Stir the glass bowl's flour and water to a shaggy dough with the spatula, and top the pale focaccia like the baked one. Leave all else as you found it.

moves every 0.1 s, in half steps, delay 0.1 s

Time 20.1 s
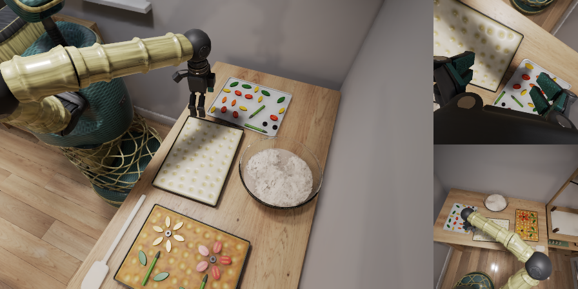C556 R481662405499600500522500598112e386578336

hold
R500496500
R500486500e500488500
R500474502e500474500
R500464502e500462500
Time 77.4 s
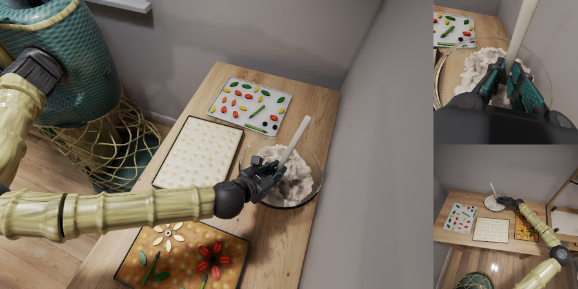C556 R538666338565550558567499426016e386605288

hold
hold
hold
hold
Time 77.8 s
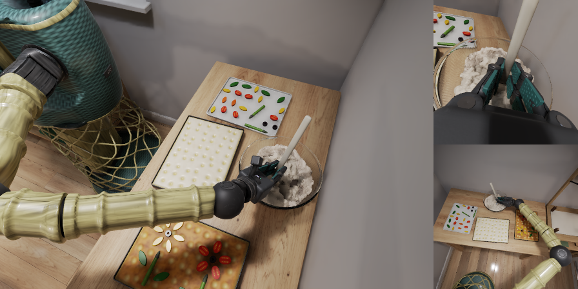C556 R538666338565550558567499426016e386605288

hold
hold
hold
hold
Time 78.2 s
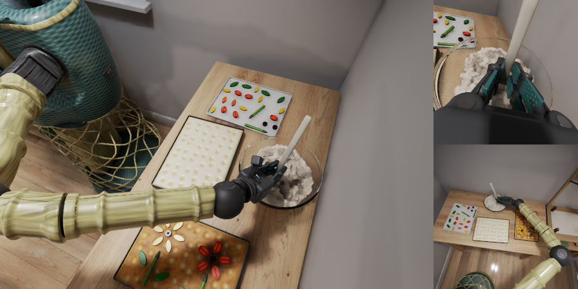C556 R538666338565550558567499426016e386605289

hold
hold
hold
hold
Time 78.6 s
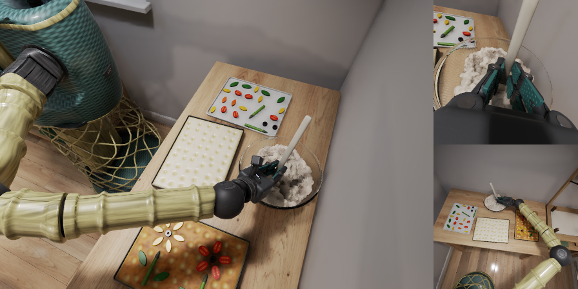C556 R538666338565550558567499426016e386605289

hold
hold
hold
R482470486514494486500
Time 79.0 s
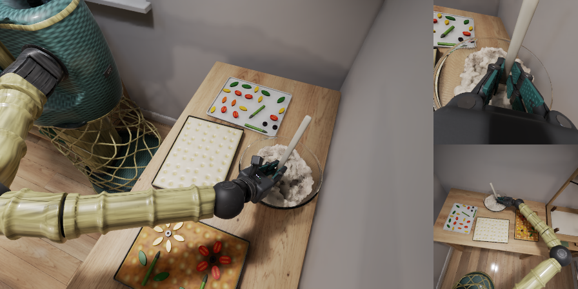C556 R538666338565550558567499426016e386605289

R466442474528490472500
R470438470532490470500
R488450488530490474500
R508460520528490482500
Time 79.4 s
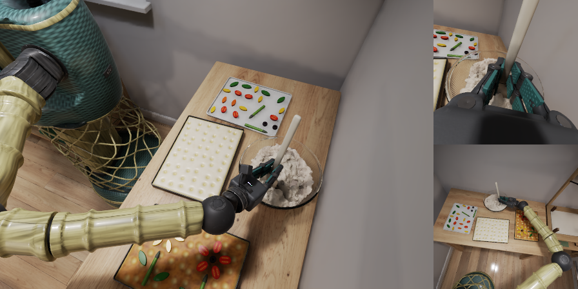C556 R533656333567526569572500430016e377621283

R518466546524490488500
R527474568518490498500
R531484578512490506500e546510516
R525490584506488506500e548502517
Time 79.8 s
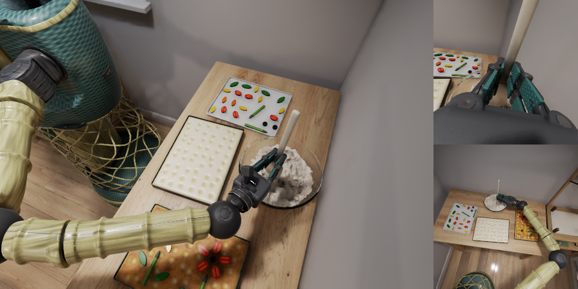C556 R537650343563511577577508437016e385625285

R515496582504488504500e540502516
R503504576502490502500
R497518564500490500500
R498530544498492500500
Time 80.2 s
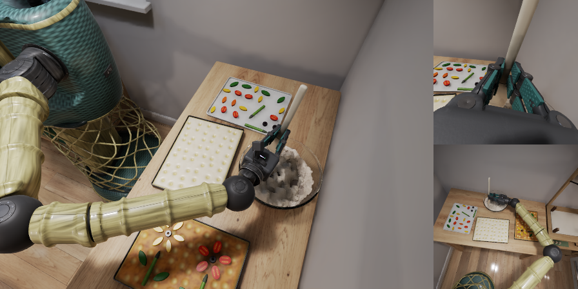C556 R540650361556511582582511443016e393625288

R502536526494494502500
R502538510490496506500
R508540500488498510500
R514538488486498512500
